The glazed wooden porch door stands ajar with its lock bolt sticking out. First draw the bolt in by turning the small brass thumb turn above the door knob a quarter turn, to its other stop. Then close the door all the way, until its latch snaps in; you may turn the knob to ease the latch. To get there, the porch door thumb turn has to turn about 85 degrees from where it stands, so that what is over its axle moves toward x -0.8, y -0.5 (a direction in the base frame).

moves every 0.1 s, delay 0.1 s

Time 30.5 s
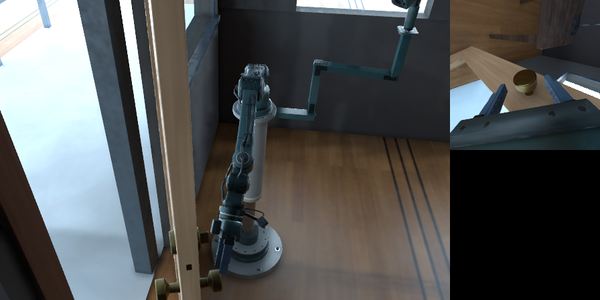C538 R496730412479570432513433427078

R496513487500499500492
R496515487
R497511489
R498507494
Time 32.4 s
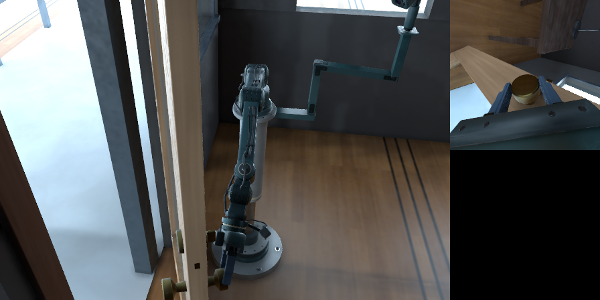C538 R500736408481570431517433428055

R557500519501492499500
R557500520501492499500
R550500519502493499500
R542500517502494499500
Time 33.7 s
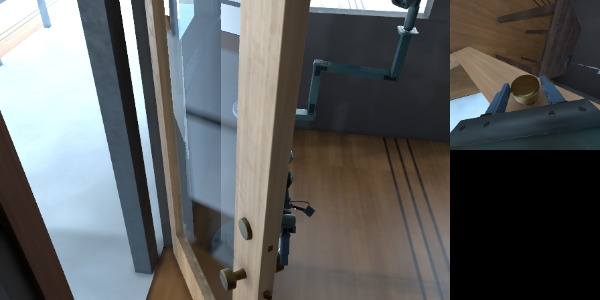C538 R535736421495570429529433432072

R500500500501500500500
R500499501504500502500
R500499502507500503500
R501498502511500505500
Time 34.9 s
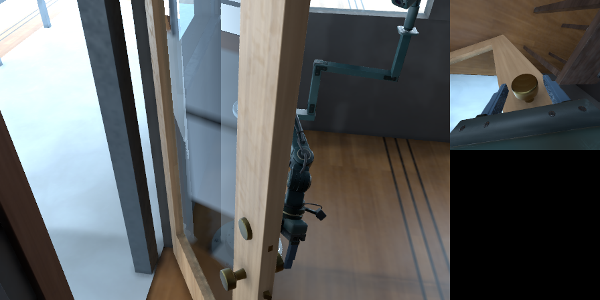C538 R536734423481590462537471412072

hold
R500500500501500500500
hold
R500500500
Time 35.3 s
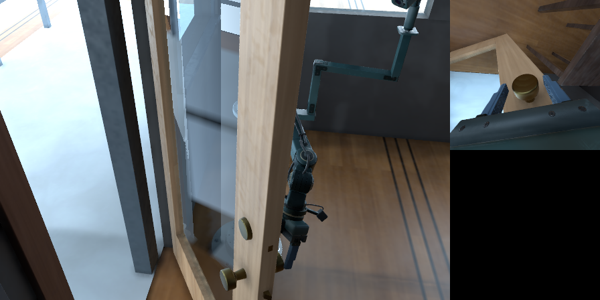C538 R536734423480591465538474411072

R500500500500500501492
R499500500
R499500499501500501500
hold
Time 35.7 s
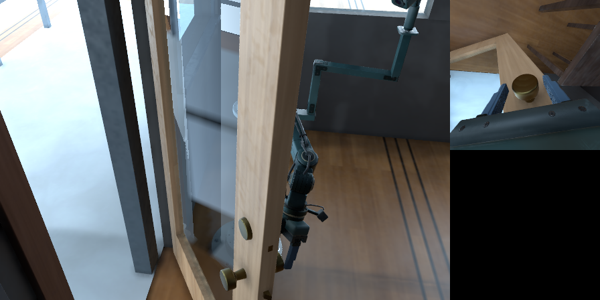C538 R536734423479591465538475411064

hold
hold
R500500500500500500460
R500500500500500500460
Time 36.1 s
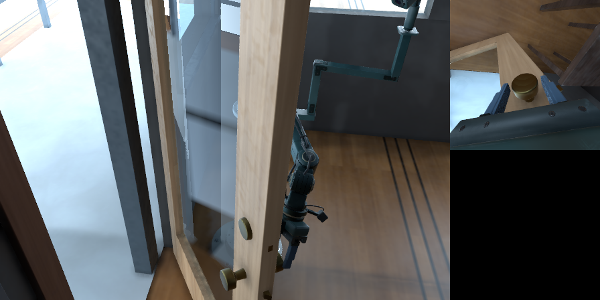C538 R536734423479592466538476411064

R501500499500500500490
R501500499500500500490
R500500498498500499490
R500500498494500498500
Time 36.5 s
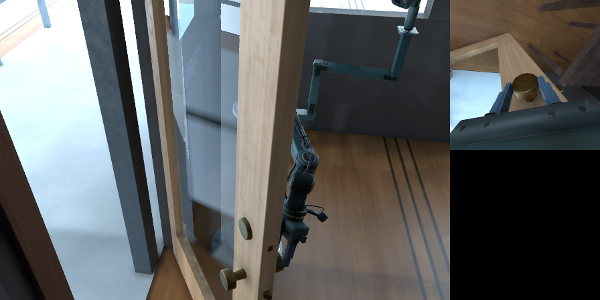C538 R536734423479592467538476410052

R500500499490500496500
R501500499486499494500
R501501499484499493500
R502501500483499492500
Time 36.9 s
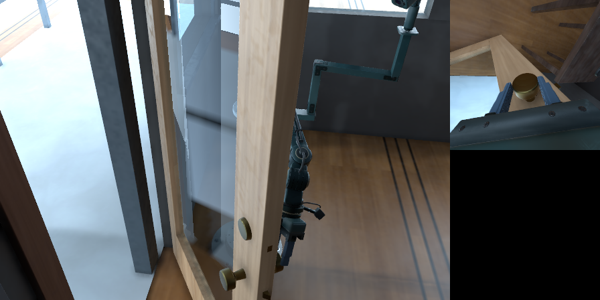C538 R535734423483588455536463414052

R502501500483499492500
R502501500486499493500
R502500500490500495500
R502500500495500497500
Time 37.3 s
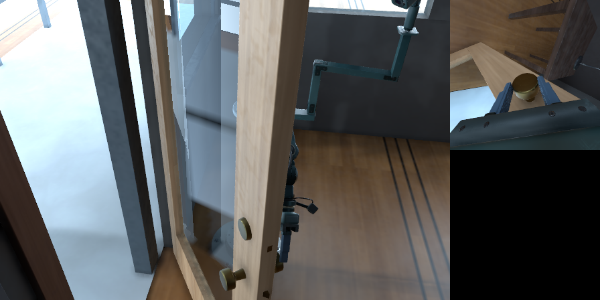C538 R535734424491576436532441425052

hold
R501500499499500499500
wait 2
R497501497498501499500
R491502495497502499500
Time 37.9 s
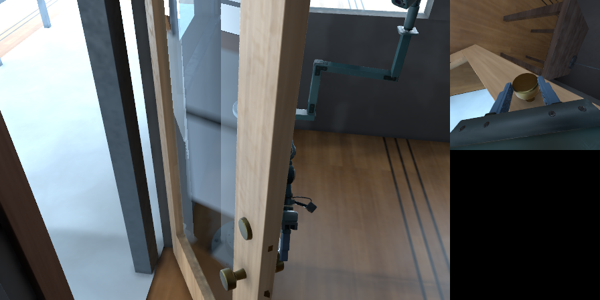C538 R536734424493574433531438428052

R480503491496503498500
R469504487494505498500
R455505483492507497500
R445507481492509497500
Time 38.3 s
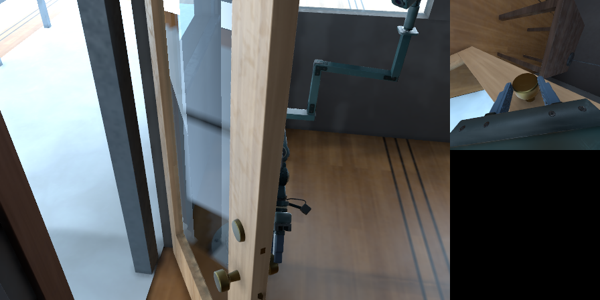C538 R530734421493570429527433431052

R434509480492510498500
R427510481492511498500
R421512483491512498500
R419513485491513499500
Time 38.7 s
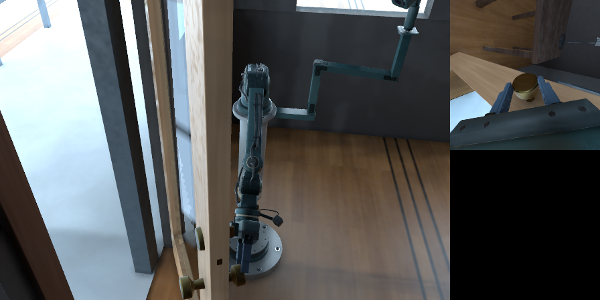C538 R506734412487560421516423438052

R417514489492513499500
R418514492492512499500
R420515495491512499500
R423515498490511499500
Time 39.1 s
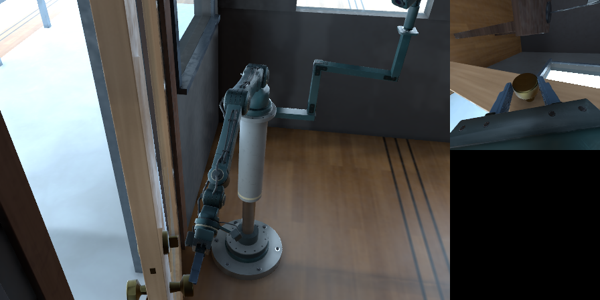C538 R474734405475546415505413451051

R439515503491509499500
R457515505491507499500
R471516503492505499490
R475517502491504500460
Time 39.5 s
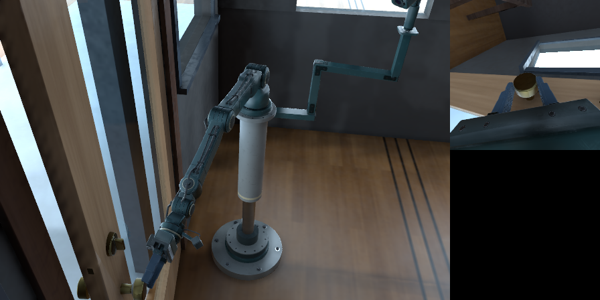C538 R446734403462529412499405469044

R469504504490504500460
R478499504494503500470
R500500500501500500500
hold
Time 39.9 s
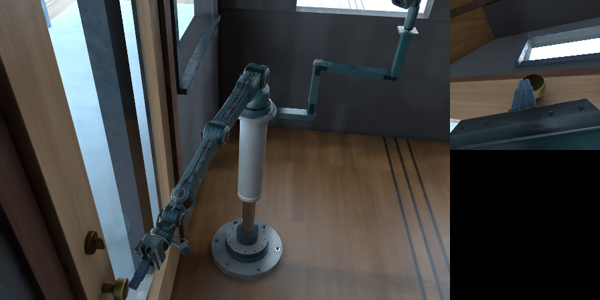C538 R439738404460521411498402478000

hold
R500501500500501500500
hold
hold
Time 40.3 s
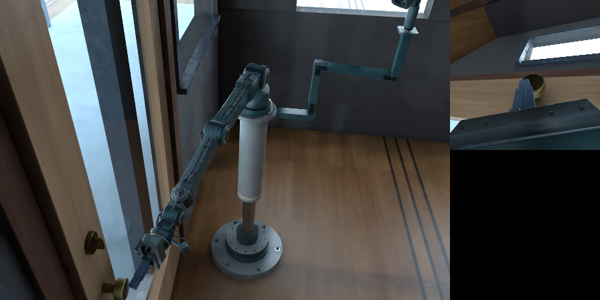C538 R439738404459522411498403477000

R501499503503499506500
R503498508506497513516
R503495511510495522500
R502495512514494531535
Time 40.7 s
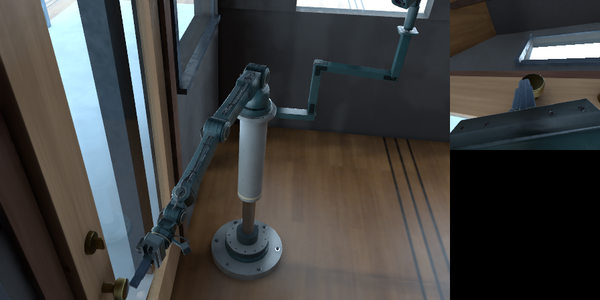C538 R440737406459522411507404473000

R500495510516493536500
R499495507517493536537
R497495506517493536500
R496496504517493536500
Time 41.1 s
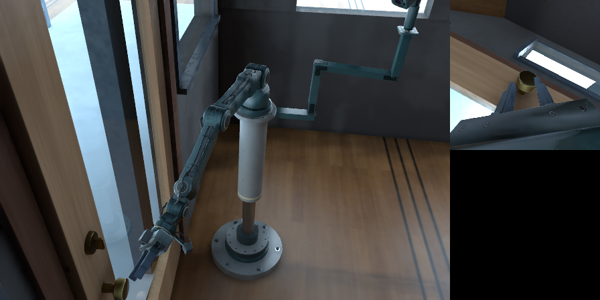C538 R440735410457521412553428456043

R495496501517493537500
R494496498517493537500
R492498494515493533500
R490499490513494528500
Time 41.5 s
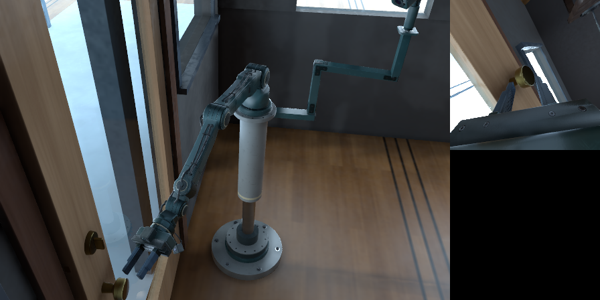C538 R438733411455519413585479452043

R490500489509496519500
R493501490
R498501493
R504501496500499500500
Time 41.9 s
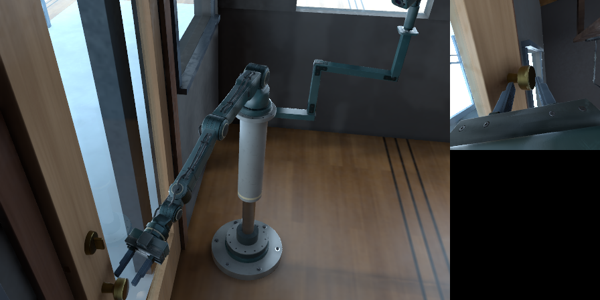C538 R434733406455518413589510456043

R509500498502499500500
R511499498504499500500
R514499498507498499500
R520499497509497499500
